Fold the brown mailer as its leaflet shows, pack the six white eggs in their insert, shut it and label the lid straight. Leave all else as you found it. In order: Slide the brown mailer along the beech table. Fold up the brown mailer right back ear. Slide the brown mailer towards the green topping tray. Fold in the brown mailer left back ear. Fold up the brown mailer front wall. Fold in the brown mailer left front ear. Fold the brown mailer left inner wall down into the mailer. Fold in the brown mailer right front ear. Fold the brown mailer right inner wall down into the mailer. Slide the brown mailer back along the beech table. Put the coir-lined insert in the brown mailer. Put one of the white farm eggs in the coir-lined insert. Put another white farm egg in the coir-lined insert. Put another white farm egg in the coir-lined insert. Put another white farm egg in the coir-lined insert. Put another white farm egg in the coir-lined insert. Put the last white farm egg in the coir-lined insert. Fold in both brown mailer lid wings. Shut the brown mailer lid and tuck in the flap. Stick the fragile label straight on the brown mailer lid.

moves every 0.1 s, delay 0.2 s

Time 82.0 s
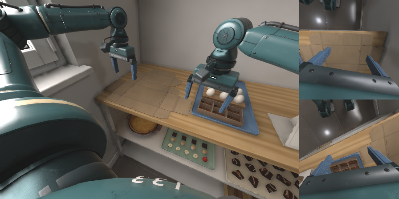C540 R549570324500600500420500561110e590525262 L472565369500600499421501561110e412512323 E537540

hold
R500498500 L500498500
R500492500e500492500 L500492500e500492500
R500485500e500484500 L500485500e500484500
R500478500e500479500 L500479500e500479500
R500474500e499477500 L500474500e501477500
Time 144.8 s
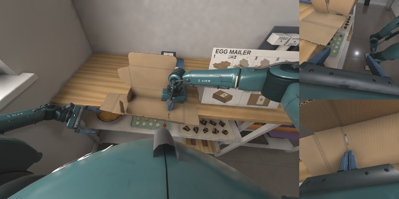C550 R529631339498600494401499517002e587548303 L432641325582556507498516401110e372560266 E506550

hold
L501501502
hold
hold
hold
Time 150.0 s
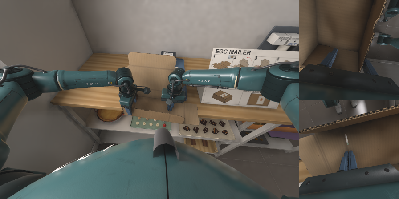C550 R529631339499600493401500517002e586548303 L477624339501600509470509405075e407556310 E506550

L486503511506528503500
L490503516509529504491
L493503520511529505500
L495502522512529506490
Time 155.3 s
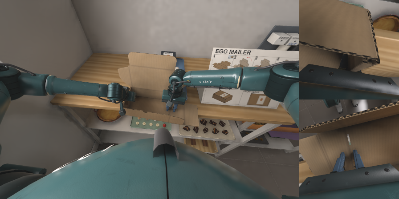C550 R530631337500600495402501518029e587547302 L473627358512582556402500521009e400551307 E506550

R501476496502502500540 L496509501
R496478491500514503540 L489509502
R492481486498527506540 L480508503500500501500
R489483483497533508536 L474507503500501501500
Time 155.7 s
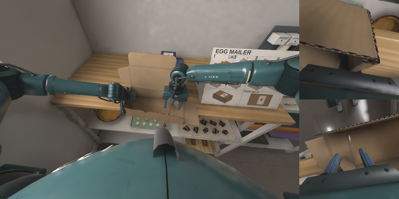C550 R530621335501600498402501519065e591542301 L473627358512582556402501520009e400551307 E506550

R488483483497533508500e514493492 L474506503500502501500
R489483484497533508500e513492492 L475506503500502501500e493497493
R489482484497534508500 L476505503500502500500e487496489
R489483484496534508500 L476504502500502500500
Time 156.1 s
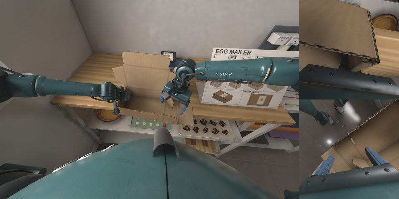C550 R526614328489599497420493559101e597539297 L465627359513582556402500522009e394550302 E506550

R489484486497534508500 L477504501500502500500
R494493490497534508500 L485504501
R499501496497533509500
R502509501497533509500
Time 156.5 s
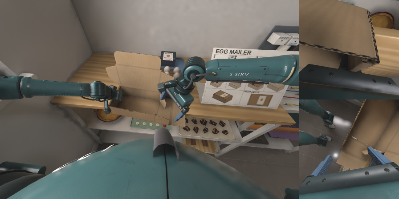C550 R522605321476597502461489591110e603536293 L455627360515582556403501525009e388547297 E506550

R504513504497533509500
R505515505497533508500
R505514505497531508500e508511492
R502509503499519505500e506505495
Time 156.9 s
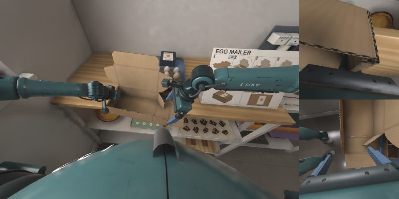C550 R522608321467594513511491599110e609540289 L454627360515582556403500525009e388547296 E506550

R501504501500507502500
R500501501
hold
hold
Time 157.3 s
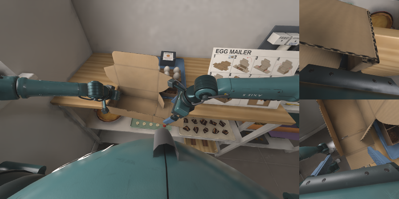C550 R523611322465591521540495591110e611543286 L454627360515582556403500525009e387547296 E506550

hold
R500500500
R500498499
hold
hold
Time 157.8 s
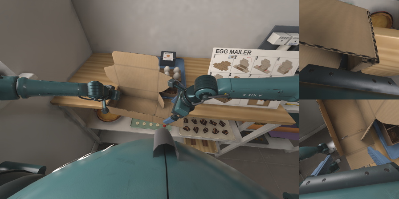C550 R523611322465591521540495591110e611543286 L454627360515582556403500525009e387547296 E506550

R499503500
R497513503
R494523506501500500500 L499505500
R493528508 L499506500
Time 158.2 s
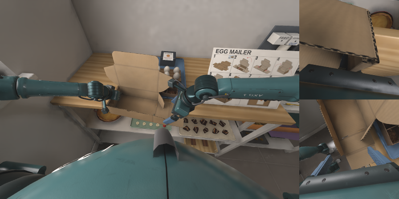C550 R523612322465591521540495591110e611543286 L454627360515582556403500525009e387547296 E506550

R494527509501500500489 L499507500
R497517515501496501500
R500506521501492501477
R499500521500492500500e492495507
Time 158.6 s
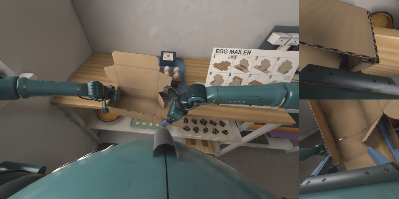C550 R521623326464591522539494592104e608549289 L454627360515582556403500525009e387547297 E506550

R496500517500494500483e491494508
R492500512501495500500e491499507
R491501508501496500484e491503506
R488501506500497500500e490501507
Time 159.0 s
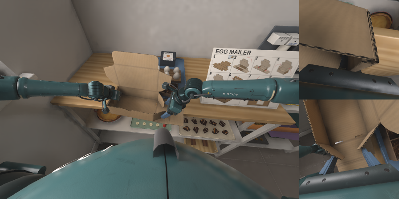C550 R520624333462591518529494595074e604548292 L454627360514582556403500523009e388547297 E506550

R487501506500497500492
R481501506
R477501507501499500510
R476501507502500499500 L500507500500501500500
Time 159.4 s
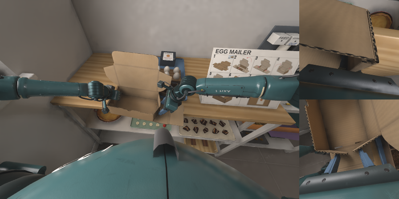C550 R515624336461591516524493597058e600549295 L454627360514582556403500524009e388547297 E506550

R480501506503500499518
R484500505
R487500505501500501517
R489501504
